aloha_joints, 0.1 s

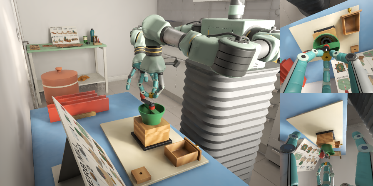R joints 84 47 -85 122 -110 67 98, 449 -70 187, 13 56 -82, -76 59 29, 142, tips 0 -82 147, 71 41 147, -71 41 147. L joints 90 29 -79 102 -132 126 138, 488 116 216, 0 0 -100, -32 95 0, 21, tips 0 18 146, 15 -9 146, -17 -9 146. Torso joints 411. Base. Camera 794 777 513, -33 -86 -38, -93 36 0
[1.568, 0.510, -1.374, 1.779, -2.309, 2.192, 2.402, 0.15, 0.000, 0.018, 0.146, 0.015, -0.009, 0.146, -0.017, -0.009, 0.146, 1.471, 0.817, -1.488, 2.121, -1.913, 1.172, 1.711, 1.00, 0.000, -0.082, 0.147, 0.071, 0.041, 0.147, -0.071, 0.041, 0.147, 0.411, 0.000, 0.000, 0.000]

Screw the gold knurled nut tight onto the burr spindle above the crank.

[1.563, 0.506, -1.380, 1.770, -2.308, 2.191, 2.397, 0.04, 0.000, 0.004, 0.139, -0.003, 0.002, 0.135, 0.002, 0.001, 0.135, 1.464, 0.802, -1.497, 2.110, -1.921, 1.172, 1.707, 1.00, 0.000, -0.082, 0.147, 0.071, 0.041, 0.147, -0.071, 0.041, 0.147, 0.411, 0.000, 0.000, 0.000]
